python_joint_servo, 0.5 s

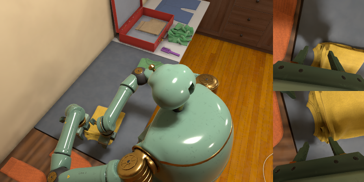R joints 93 -13 -102 89 106 -99 114, 367 134 837, 12 -2 -99, 36 -93 6, 62. L joints 69 39 -67 103 105 -114 -65, 496 180 835, 2 -6 -100, 36 -93 7, 62. Torso joints 269. Base. Camera -61 421 1862, 40 -49 -78, -76 -64 1
right.servo_j([1.617, -0.230, -1.787, 1.552, 1.848, -1.723, 1.982])
right.gripper.move(0.062)
left.servo_j([1.203, 0.688, -1.170, 1.791, 1.834, -1.982, -1.128])
left.gripper.move(0.062)
torso.move(0.269)
base.move(0.000, 0.000, 0.000)

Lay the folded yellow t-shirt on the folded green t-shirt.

right.servo_j([1.618, -0.202, -1.792, 1.575, 1.844, -1.721, 1.976])
right.gripper.move(0.068)
left.servo_j([1.200, 0.665, -1.171, 1.779, 1.813, -1.970, -1.128])
left.gripper.move(0.068)
